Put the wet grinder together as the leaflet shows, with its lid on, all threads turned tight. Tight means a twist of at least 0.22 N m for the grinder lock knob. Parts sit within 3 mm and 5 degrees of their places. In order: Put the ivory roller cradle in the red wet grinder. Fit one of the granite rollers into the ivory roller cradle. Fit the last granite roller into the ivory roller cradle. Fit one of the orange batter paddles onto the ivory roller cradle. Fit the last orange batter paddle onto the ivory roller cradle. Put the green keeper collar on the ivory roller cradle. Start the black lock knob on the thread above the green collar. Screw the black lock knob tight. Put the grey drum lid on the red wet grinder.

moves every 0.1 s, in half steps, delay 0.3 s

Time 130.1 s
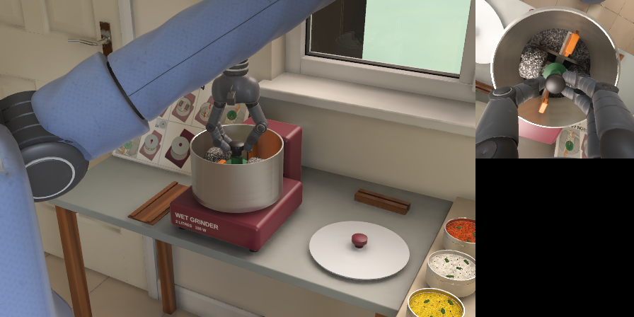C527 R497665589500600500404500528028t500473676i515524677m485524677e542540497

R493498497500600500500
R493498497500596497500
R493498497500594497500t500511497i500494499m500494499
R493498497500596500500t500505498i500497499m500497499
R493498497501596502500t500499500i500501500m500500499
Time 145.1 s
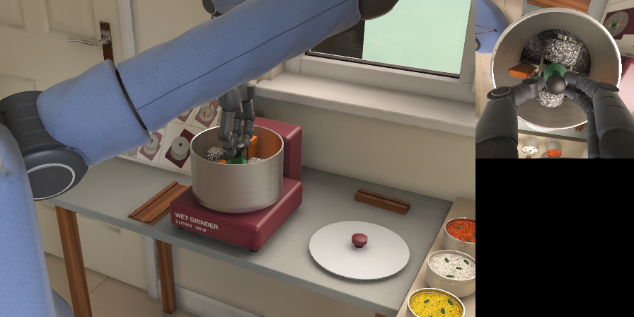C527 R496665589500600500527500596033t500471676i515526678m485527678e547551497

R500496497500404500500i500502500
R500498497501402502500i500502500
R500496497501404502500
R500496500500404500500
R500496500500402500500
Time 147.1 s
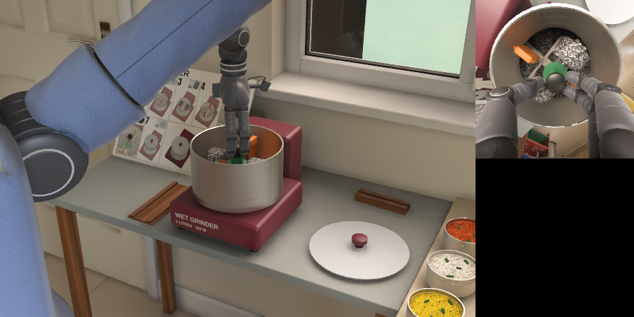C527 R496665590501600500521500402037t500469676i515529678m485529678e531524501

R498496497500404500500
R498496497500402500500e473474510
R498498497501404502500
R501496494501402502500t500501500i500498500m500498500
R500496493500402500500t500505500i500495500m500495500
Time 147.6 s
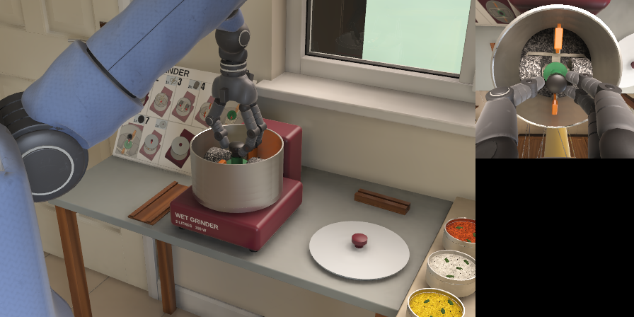C527 R496665589500600500590500456037t500469676i515529678m485529678e525517502

R499496496500404500500
R498496497498422501500t500501500i500499500m500499500
R498496497500460503500t500505498i500495498m500495498
R499496498501488502500t500511496i500491497m500490497
Rt500512496i500490497
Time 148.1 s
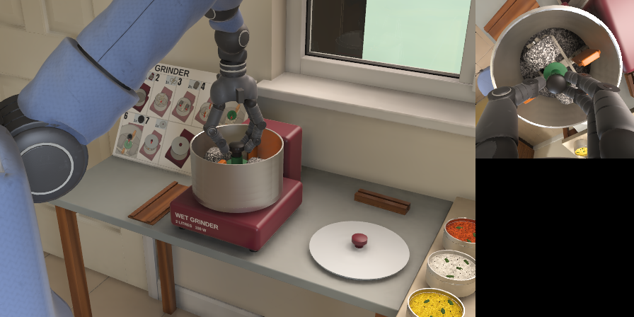C527 R496665589501600500590499544031t500473676i515527678m485526678e517509504

R498496497t500512496i500490497m500489497
R498496497500520500500
R499496498500558500500t500513496i500489497m500488496
R497496500502586499500
R497496500500596497500i500490497e527528503
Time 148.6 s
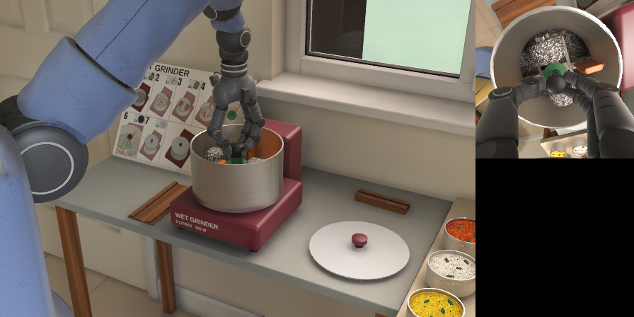C527 R496665589500600500580500560028t500474676i515525677m485526678e516508504

R497496500499598498500t500512496
R497496500500598500500t500511497m500489497
R499496498502598499500i500491498
R498496497502598499500t500510497
R498496497499598498500
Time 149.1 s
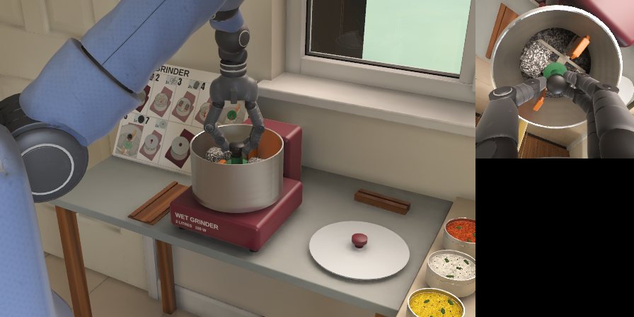C527 R496665589500600500600500491027t500475676i515525678m485526678e522514503

R498496497499596498500t500509497i500492497m500490497
R498498497500596500500t500508498i500493498m500491498
R498498497500598500500t500507498m500492498e523530501
R498496497499596498500
R498498497499598498500i500494499
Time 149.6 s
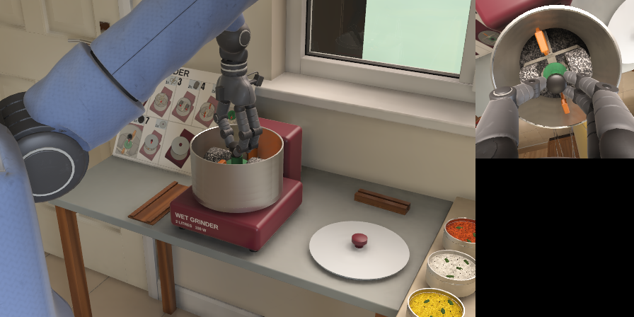C527 R496665590500600500554500416028t500475676i515525678m485526678e529522501

R497498495500598500500t500507498i500495498m500493498
R497498495500596500500t500506498
R495498496500598500500m500494498
R496498498499596498500i500496499
R496498498499598498500t500509497i500495499m500494498
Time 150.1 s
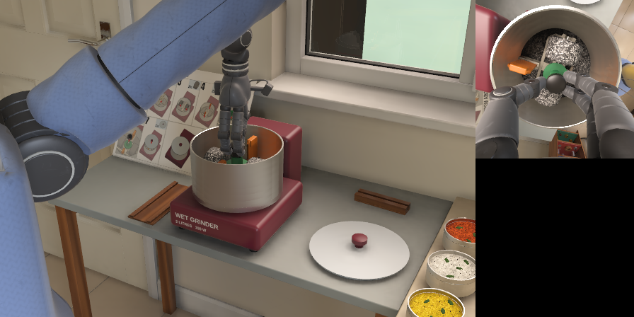C527 R497665590500600500467500406028t500474676i515525678m485525678e535529499

R496498498500596500500t500510497
R497498495500596500500m500494498
R497498495500598500500
R495498496500598500500
R495498496502598499500
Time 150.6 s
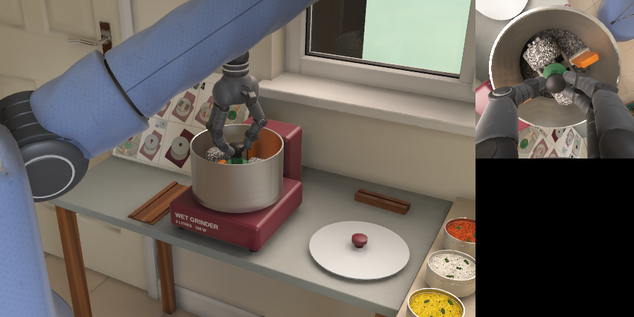C527 R497665589500600500405500468028t500473676i515524678m485524678e540536498

R495498496502596499500
R495498496500596500500
R495498496500596500500
R495498496500596500500e508520504
R495498496500596500500
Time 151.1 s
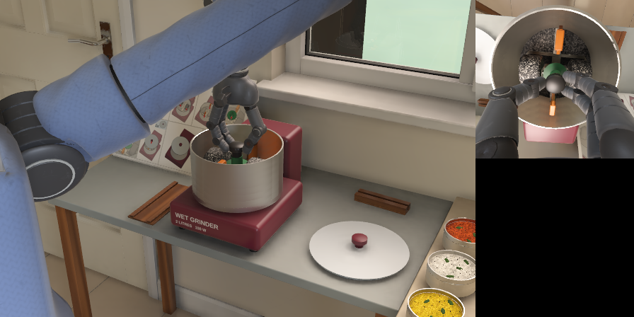C527 R497665589500600501417499555028t500473676i515524678m485524678e544543497

R495498496500598500500
R493498497500598500500t500505498i500498499m500497499
R493498497502596499500t500499500i500499500m500499500
R494498499502572499500t500498500i500501500m500501500
R496498498500500500500t500497500i500503500m500502500
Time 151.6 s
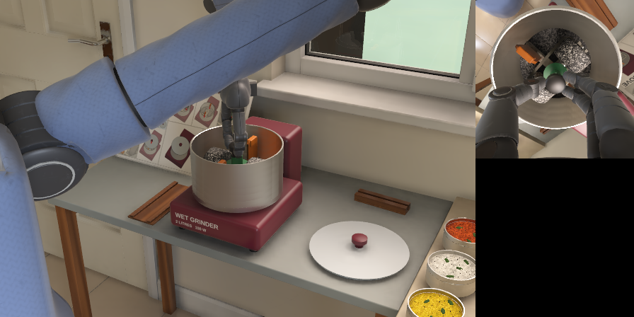C527 R496665589500600500492500600028t500473676i515524678m485525678e547548497

R499498496498434501500t500497500m500502500
R502498496498408501500
R500496497500404500500t500499500
R500496497500404500500i500502500
R500496497500404500500m500501500
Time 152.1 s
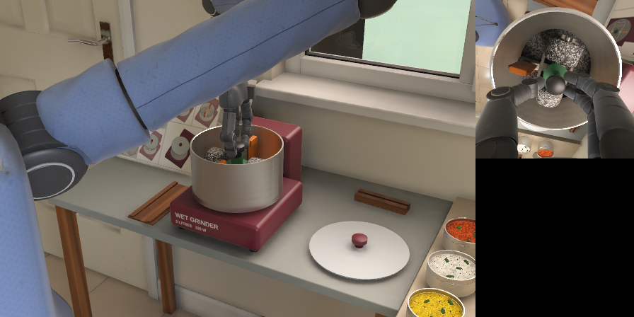C527 R496666589500600500517500599034t500470676i515526678m485528678e547550497

R502496499501402502500i500502500
R502498499501402502500
R500496500500404500500e486478505
R499496498500402500500
R499496498498402501500
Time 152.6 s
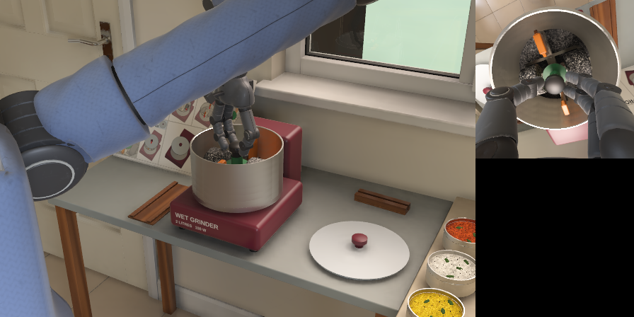C527 R496666589500600500433500574037t500469676i515529678m485529678e545545497

R499496498500404500500
R500496500501402502500
R499496498501404502500
R499496498500404500500
R497496500500402500500e481474511
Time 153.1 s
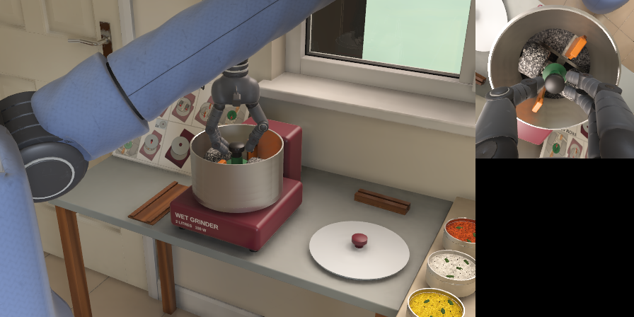C527 R496666589500600500400500493037t500469676i515529678m485529678e541539498

R497496500500402500500
R496498498501404502500
R498498497501404502500
R500496497500404500500
R498496497500404500500
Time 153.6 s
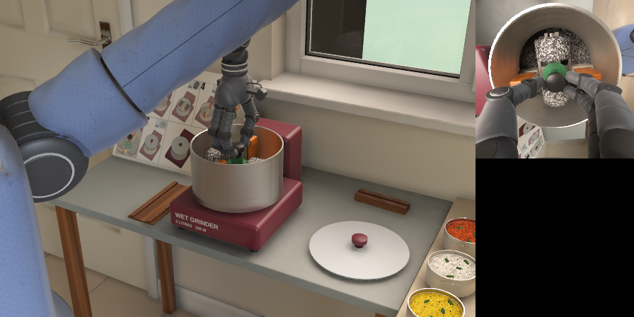C527 R496666590500600499445500417037t500469676i515529678m485529678e536531499

R498496497498402501500
R498496497500404503500e478474511
R498496497501402502500
R498496497501404502500
R498496497500404500500
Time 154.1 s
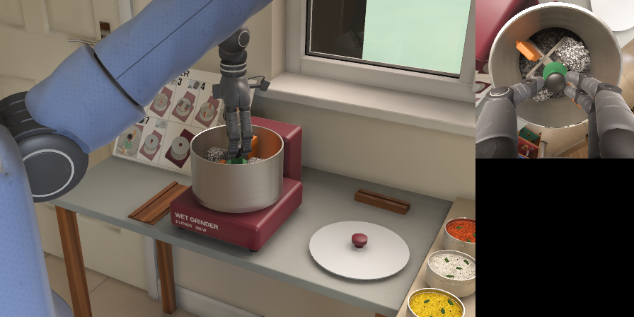C527 R496666590500600499531499405037t500469676i515529678m485529678e531524501

R499496496500404500500
R499496496501404502500
R499496496501402502500
R499496496500402500500t500504500i500495500m500495500
R499496496498404501500
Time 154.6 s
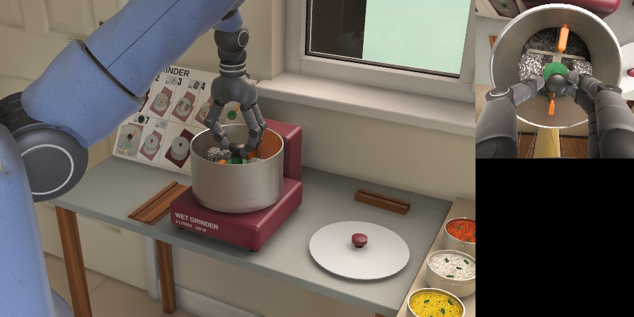C527 R496666589501600499594499466037t500469676i515529678m485529678e524516503

R499496496498410501500t500504500m500495500
R498496497501442502500t500504500i500501500m500501500
Rt500504499i500496499m500496499
Rt500514495i500487496m500487496
Rt500523490i500479493m500478492
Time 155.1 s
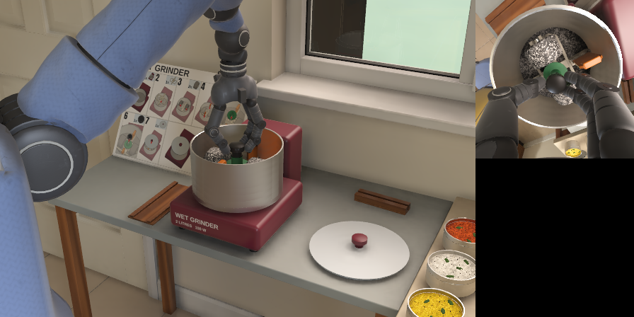C527 R496666589501600500585500552031t500472676i515526678m485526679e517509504

R499498498500508500500t500525489i500478492m500476491
R499496498500540500500t500526489
R499496498500576500500e520524500
R499496498500594500500t500523491i500482494m500479493
R499496498500598500500t500525490i500480493m500477492
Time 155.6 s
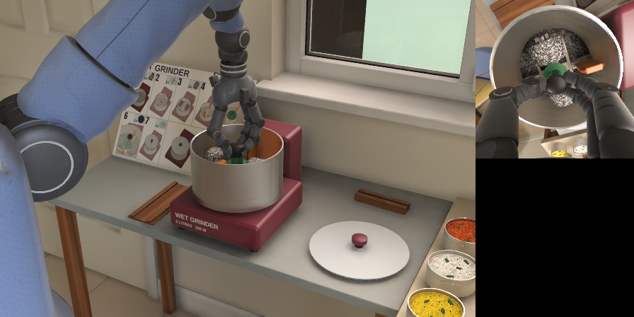C527 R496666589500600500582500558026t500475676i515524677m485525678e517509504

R499498498500598500500i500479493
R499498498502596499500t500525489
R498498497502596499500
R498498497500596500500
R498498497500596500500
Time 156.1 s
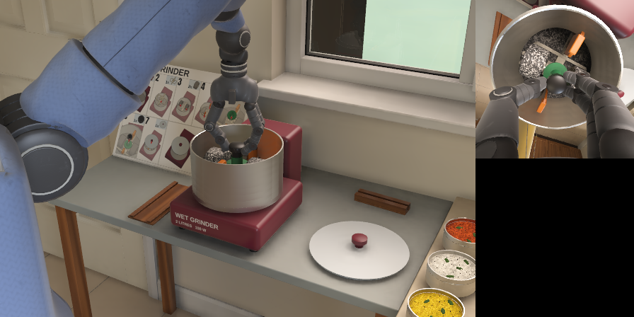C527 R496666589500600500598500480026t500475676i515524677m485525678e524515502

R498498497500598500500
R498498497500598500500
R498498497500598500500
R498498497500598500500
R498498497500598500500
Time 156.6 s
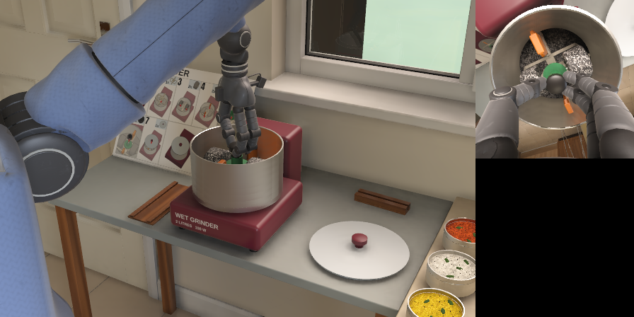C527 R496666590500600500545500411026t500475676i515524678m485525678e531523500

R498498497499596498500e518528504
R498498497500596497500
R497498495502596499500
R497498495500596500500
R498498497500590500500
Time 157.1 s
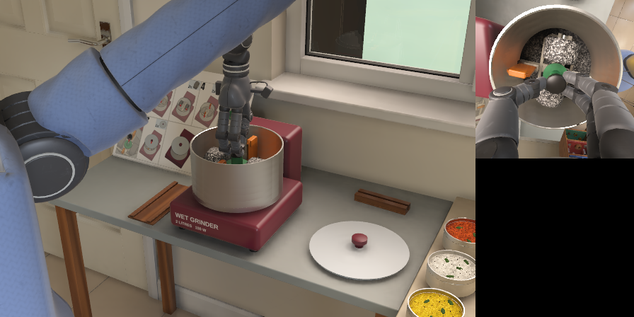C527 R497666590500600500457500410026t500475676i515524678m485524678e537531499

R496498498502582499500
R496498498502576499500
R496500498500574500500
R496500498500574500500
R496498498499574498500i500481493m500479492
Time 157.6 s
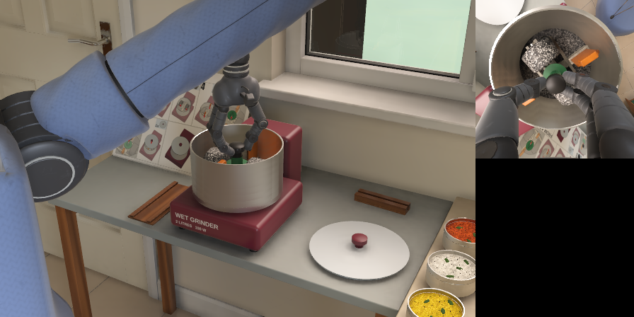C527 R497666589500600500404500474026t500474676i515523678m485524678e541537497

R496500498499574498500
R496500498500574500500
R496498498502574499500
R498500497502574499500
R496500498500574500500e492488506
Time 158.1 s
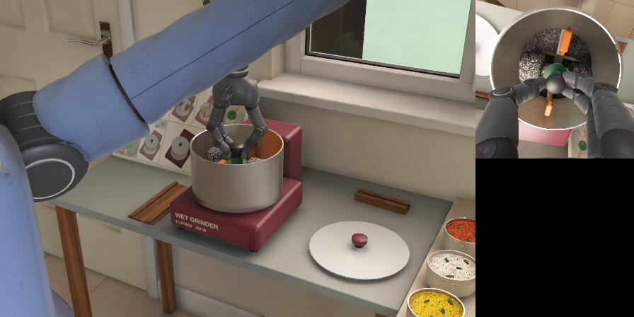C527 R497666589500600500409500542026t500474676i515523677m485524678e544543498

R496500498500574500500e484474509
R496500498499574498500
R496500498500574500500
R498500497500574500500
R498500497502574499500
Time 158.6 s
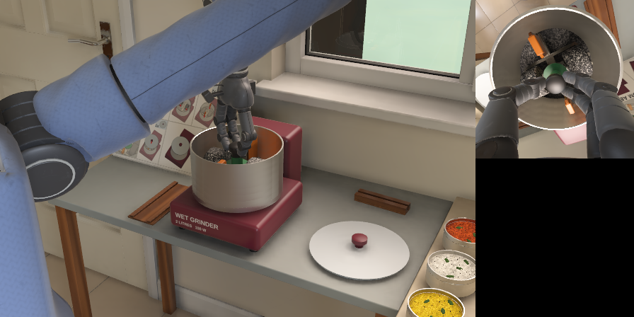C527 R496666589500600500457500590026t500474676i515523677m485524678e543542498

R496500498500574497500
R496500498500574500500
R498500497500556500500
R500496497500478500500
hold
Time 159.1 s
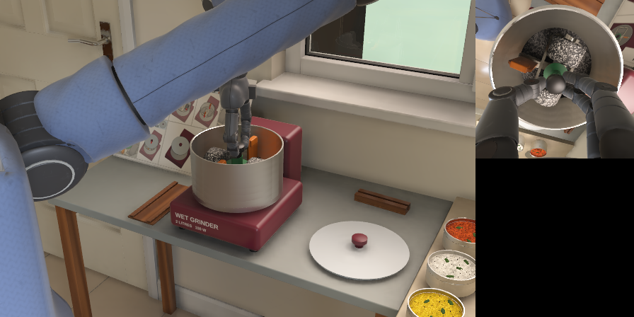C527 R496666589500600500525500597026t500474676i515523677m485524678e545546498

hold
hold
hold
R498498497500514500500
R498498497500526500500e493490505
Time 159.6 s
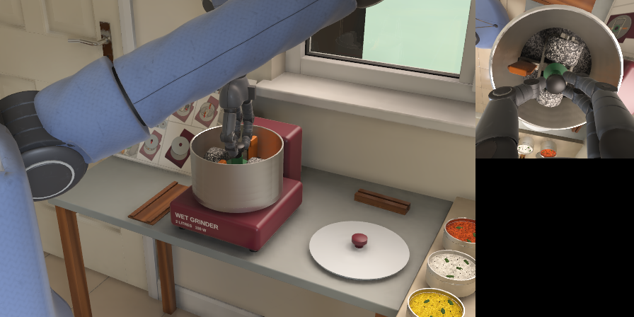C527 R496666589500600500529500596026t500474676i515523677m485524678e546547497

R498498497500518500500
hold
hold
R499498498500502500500t500520492i500486495m500483494
Rt500507498i500495499m500494499
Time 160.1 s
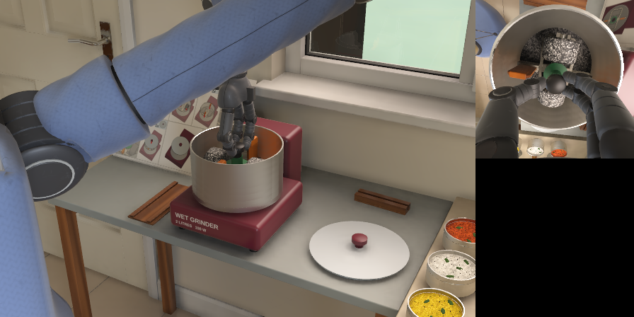C527 R496666589500600500540500592026t500475676i515523677m485524678e545545498

Rt500499500i500501500m500501500
Rt500498500i500502500m500502500
Rt500497500i500503500m500503500
Rt500497500i500503500m500503500
hold
Rt500499500i500503500m500502500
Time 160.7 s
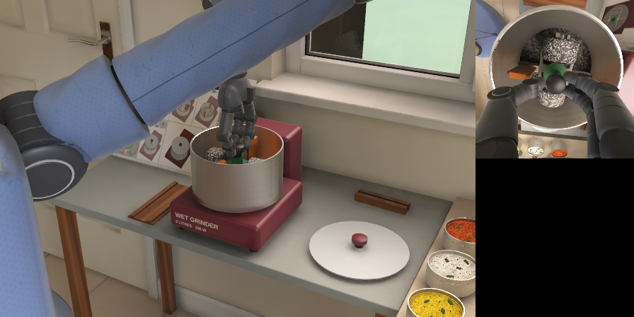C527 R496666589500600500540500591031t500472676i515525678m485526678e545545498

Ri500503500m500502500
Rt500499500
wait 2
R504468495
R512442489500498500500t500496501i500504501m500503500
R543440471500494500500
R575458456500492500500i500503500
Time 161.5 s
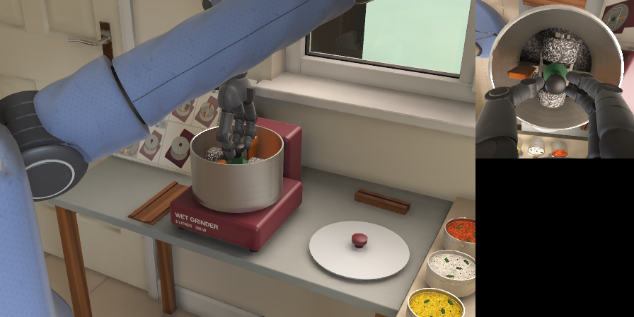C527 R496666589500600500541500591039t500469676i515530678m485530678e545545498

R595474447500490500500t500499500
R599486446500490500500
R599496446500490500500
R598504447499490498500
R596512446499490498500
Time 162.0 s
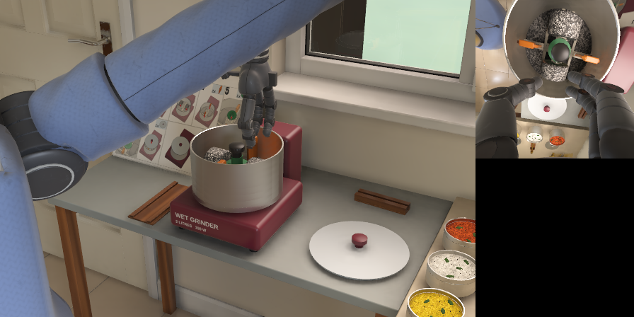C527 R511655581500600500535500594045t500465677i515533678m485533678e544535481

R595518447499492498500e497488458
R593528448502492499500e499494464
R592538449502490499500e503504473
R585550451499490498500
R579562456499490498500
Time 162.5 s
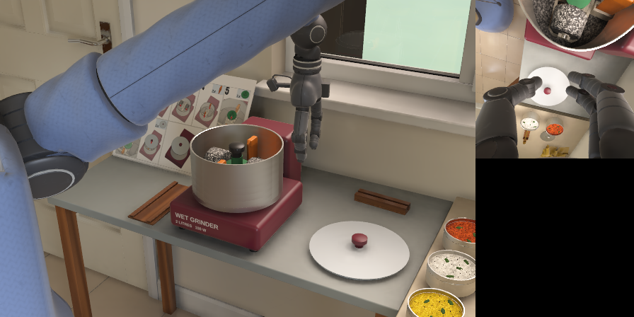C527 R538658567500600500527500596046t500465677i515533678m485533678e543529464

R566576462500490497500
R556586468500490497500
R540590476502490499500
R524588485502492499500
R511576492500494497500
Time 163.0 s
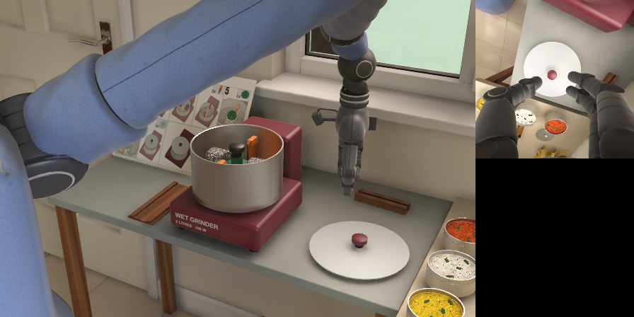C527 R560674555500600500517500598046t500465677i515533678m485533678e545532459

R502556496500496497500
R499528498
hold
R497496500500500500500
hold
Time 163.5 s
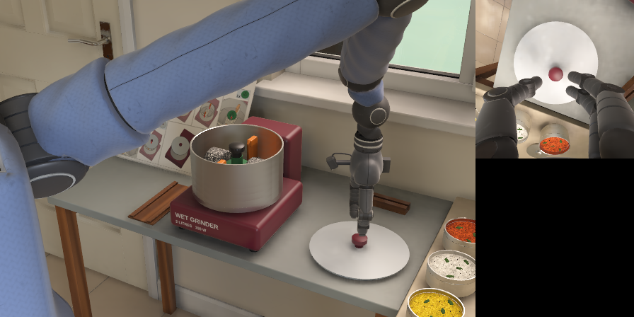C527 R567696551500600500511500599046t500465677i515534678m485533678e550542464

R497502500
R497522500
R496542501
R496544501500498500500
R497536500
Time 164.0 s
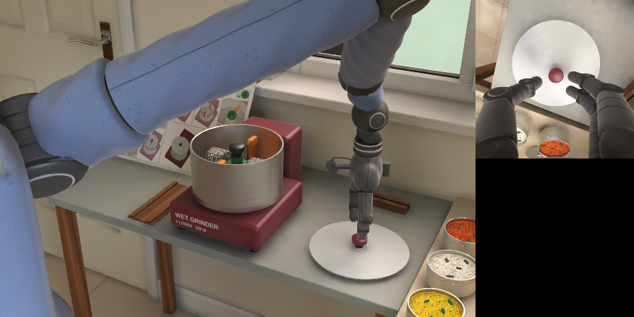C527 R567697551500600500510500599046t500465677i515534678m485533678e550543464

R497518500500500500500
hold
R498496497
Rt500505500i500496500m500495500
Rt500512500i500488500m500488500
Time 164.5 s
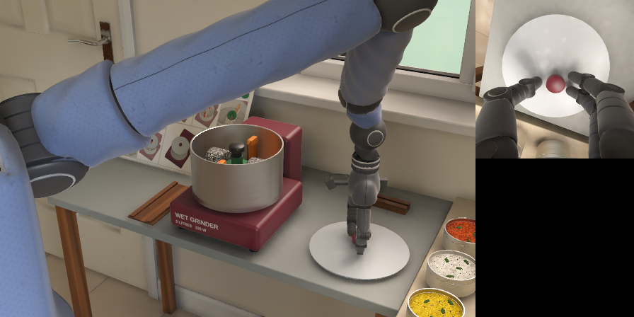C527 R567707551500600500510500600046t500465677i515534678m485533678e552548468

Rt500512500i500488500m500488500
Rt500504499i500497499m500497499
Rt500511496i500494498m500492497
Rt500520492i500487495m500485494
Rt500517493i500488496m500486495
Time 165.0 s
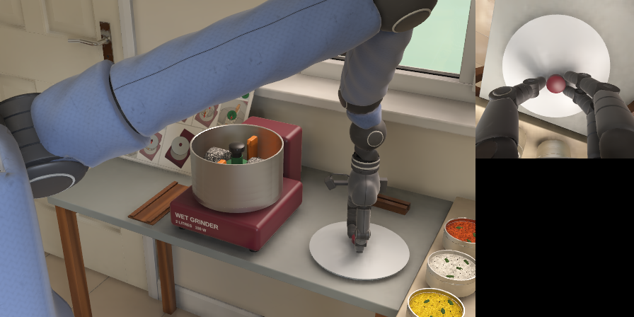C527 R566707551500600500510500600028t500474677i515525678m485525679e552548468

Rt500518493i500487496m500483495
hold
Ri500487496
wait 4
R498496501
hold
Rt500516494m500484495
hold
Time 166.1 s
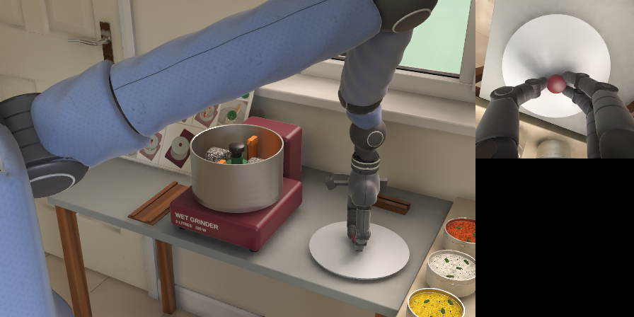C527 R566707551500600500510500600025t500476676i515523677m485525678e552548468

hold
R497466500500498500500
R496434501
R494408502500496500500t500518493m500483494
R490398503500494500500
R486390508500494500500t500520492i500485495m500481493
R480392510498494501500t500522491i500483495m500479493
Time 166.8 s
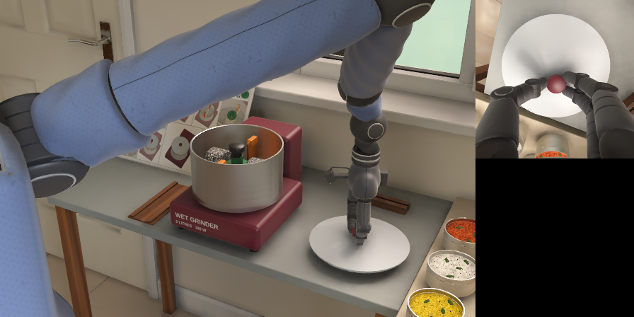C527 R566701552500600500509500600025t500476676i515523677m485525678e550544466

R473396514498494501500t500523490i500482494m500478492
R464396518500494500500i500483494
R455402523500494500500m500479492
R448408527498494501500
R437416533498494501500
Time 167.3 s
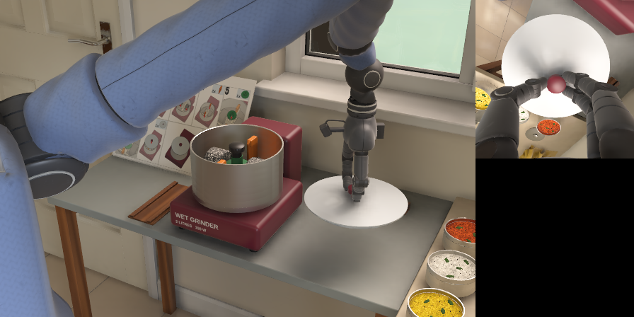C527 R562673554500600500503500600024t500476676i515523677m485524678e543530459

R428424537500492500500
R422436539500492500500
R415444543501494502500t500522491i500484494m500480493
R411460547500494503500
R407472549500494503500
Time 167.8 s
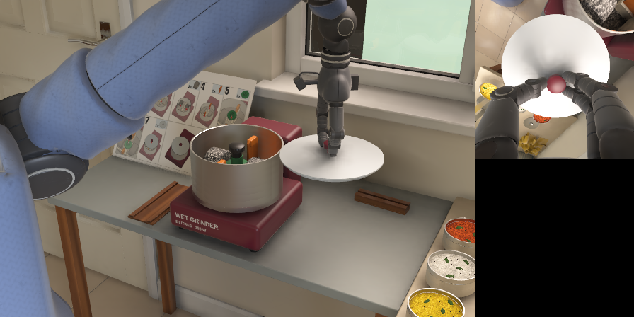C527 R547650561501600500497500600024t500476676i515523677m485524678e536520459

R405484549500494500500
R403494547500494500500
R403504547501494502500
R406516548501494502500
R417528542501494502500e502526575
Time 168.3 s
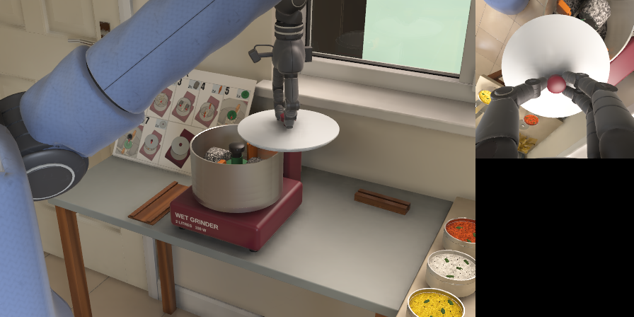C527 R523640574501600500491501600024t500476676i515523677m485524678e534518470

R427536535501494502500
R449538522501494502500
R474536509
R491520501
hold
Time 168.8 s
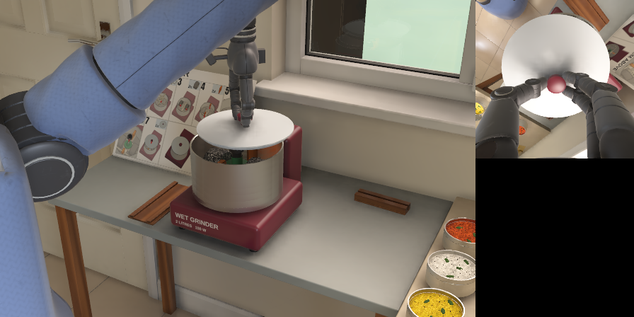C527 R500646587501600499486501599024t500476676i515523677m485524678e534522489

R498496497
hold
hold
hold
R500496497
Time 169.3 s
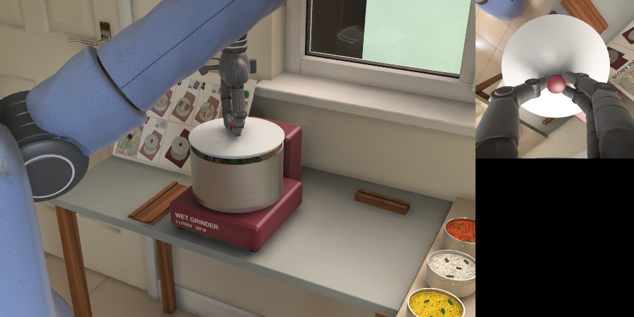C527 R496652589500600500484500599024t500476676i515523677m485524678e535526493

R501496494
hold
hold
R499496498
hold
R499498498
